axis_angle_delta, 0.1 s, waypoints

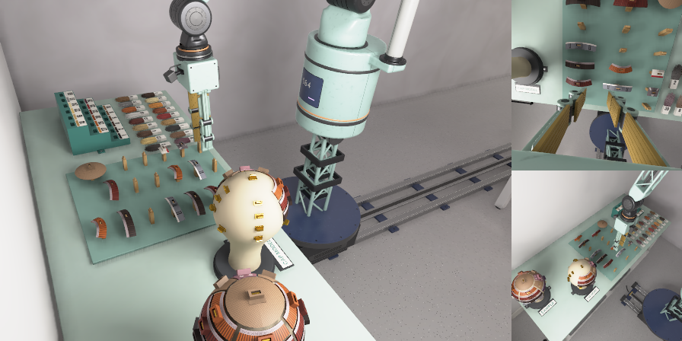R 651 173 186, -6 8 -99, -4 -100 -8, 52. Camera 1040 1067 788, -44 -68 -59, -87 49 8

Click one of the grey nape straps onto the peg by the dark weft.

position: -1.1 -6.1 -7.0; rotation: -0.28 0.94 0.20 13.7
